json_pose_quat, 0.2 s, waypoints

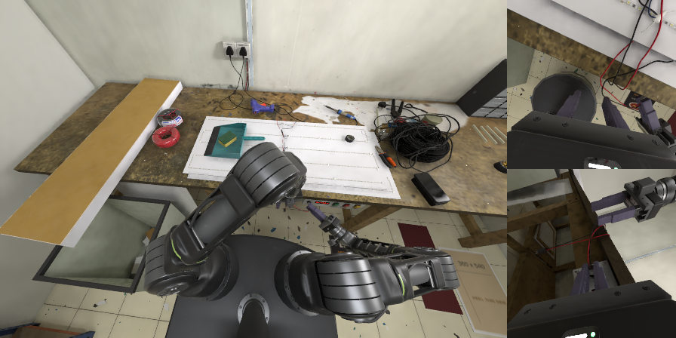R 398 -255 725, 64 76 7, 0 -9 100, 12. L 367 -111 785, 0 0 -100, 18 -98 0, 50. Camera 42 5 1575, 55 6 -83, 10 -99 0
{"right": {"position": [0.398, -0.255, 0.725], "rotation": [0.232, 0.251, 0.633, 0.695], "gripper": 0.012}, "left": {"position": [0.367, -0.111, 0.785], "rotation": [0.000, -0.996, -0.088, -0.001], "gripper": 0.050}}

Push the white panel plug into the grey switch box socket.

{"right": {"position": [0.397, -0.255, 0.724], "rotation": [0.231, 0.252, 0.634, 0.694], "gripper": 0.000}, "left": {"position": [0.366, -0.111, 0.785]}}
